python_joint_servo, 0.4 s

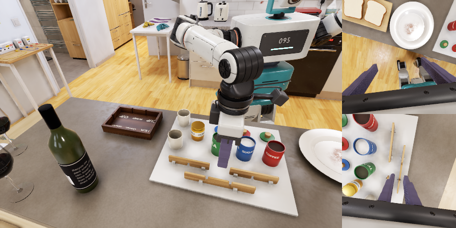R joints 119 42 -124 59 -65 91 -54, 562 -400 1048, -1 0 -100, 90 -43 -1, 26. L joints 142 26 -113 86 -45 97 -127, 421 131 1204, 0 0 -100, 0 -100 0, 128. Torso joints 364. Base. Camera 866 -566 1445, -79 9 -60, 14 99 -5
right.servo_j([2.084, 0.735, -2.164, 1.030, -1.131, 1.580, -0.948])
right.gripper.move(0.026)
left.servo_j([2.483, 0.450, -1.974, 1.498, -0.782, 1.699, -2.213])
left.gripper.move(0.128)
torso.move(0.364)
base.move(0.000, 0.000, 0.000)

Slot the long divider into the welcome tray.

right.servo_j([2.034, 0.742, -2.164, 1.024, -1.146, 1.528, -0.963])
left.servo_j([2.482, 0.450, -1.974, 1.497, -0.781, 1.699, -2.214])
